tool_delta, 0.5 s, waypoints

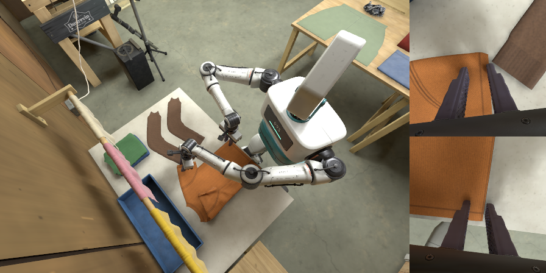R 97 1134 490, -1 100 0, -65 -1 76, 25. L -167 1132 342, -25 97 -7, -27 0 96, 30. Base. Camera 1152, -3 91 42, 100 4 0

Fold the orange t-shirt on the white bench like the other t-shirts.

R500500506501500500500 L499501503 B500500500
